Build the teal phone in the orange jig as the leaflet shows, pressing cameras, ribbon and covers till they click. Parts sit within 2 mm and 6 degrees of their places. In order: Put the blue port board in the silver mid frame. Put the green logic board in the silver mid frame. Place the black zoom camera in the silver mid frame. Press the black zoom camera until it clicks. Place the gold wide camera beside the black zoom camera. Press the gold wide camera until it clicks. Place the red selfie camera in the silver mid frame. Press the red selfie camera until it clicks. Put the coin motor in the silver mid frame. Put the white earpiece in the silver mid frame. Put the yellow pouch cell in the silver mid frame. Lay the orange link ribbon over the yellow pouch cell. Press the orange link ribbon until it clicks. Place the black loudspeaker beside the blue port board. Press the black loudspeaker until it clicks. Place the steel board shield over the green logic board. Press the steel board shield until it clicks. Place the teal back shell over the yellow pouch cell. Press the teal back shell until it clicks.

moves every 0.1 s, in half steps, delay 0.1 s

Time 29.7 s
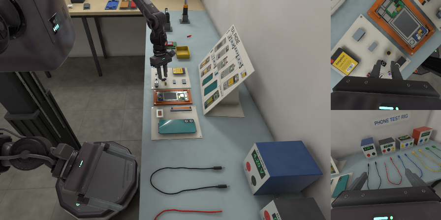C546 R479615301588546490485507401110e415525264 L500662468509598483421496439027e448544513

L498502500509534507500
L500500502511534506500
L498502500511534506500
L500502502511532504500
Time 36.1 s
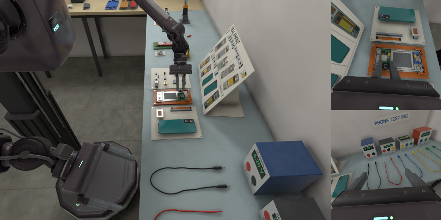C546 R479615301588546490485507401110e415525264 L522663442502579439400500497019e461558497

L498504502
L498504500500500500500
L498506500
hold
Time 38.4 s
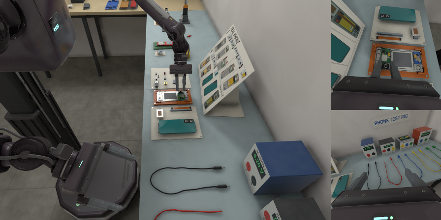C546 R479615301588546490485507401110e415525264 L523663442502579439400500496023e461558497

L496500501500500500500
hold
hold
hold
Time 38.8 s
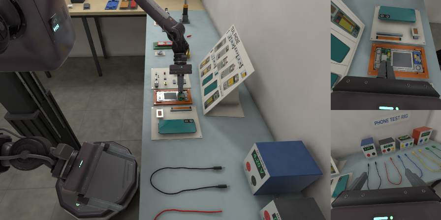C546 R479615301588546490485507401110e415525264 L522663442502579439400500496000e461558497

L498500500
L498504500
L498508500
L498512500
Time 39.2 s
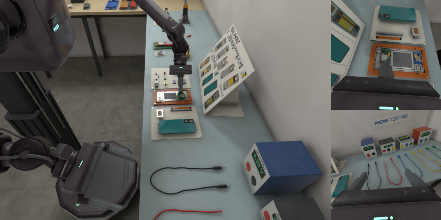C546 R479615301588546490485507401110e415525264 L522664442502579439400500496000e461558497

L498512502
L498512502
L498514502
hold
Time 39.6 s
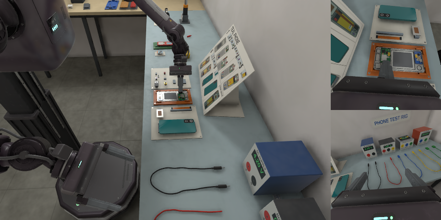C546 R479615301588546490485508401110e415525264 L522664442503579439400500496000e461559496

L498510502
L498504502
L498502502
hold
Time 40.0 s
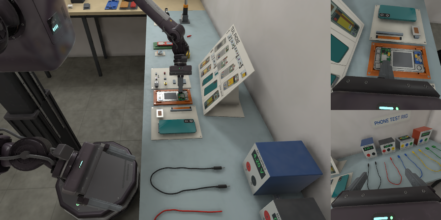C546 R479615301588546490485508401110e415525264 L522664442502579439400500496000e462559496

hold
L498492502500500500521
L498484502500498500500
L496480503502490500500
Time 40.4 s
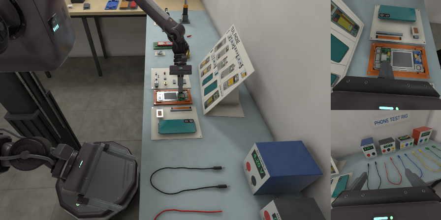C546 R479615301588546490485507401110e415525264 L523663442502579439400500496000e461559496

L491484507502482500500
L487486510502474500500
L486490514502466500500
L488492516502464500500
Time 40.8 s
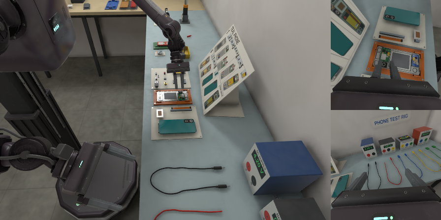C546 R479615301588546490485507401110e415525264 L521660443512580441402500480021e456557503

L486494516502464500500
L486494514502464500500
L484496515502464502500
L486496516502464502500
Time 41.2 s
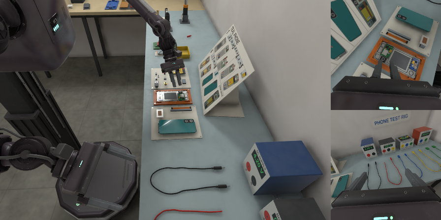C546 R479615301588546490485507401110e415525264 L518659447527581449412500453021e446557511

L486496516502464502500
L484496517502462502500
L484498517502462502500
L482500517502464502500
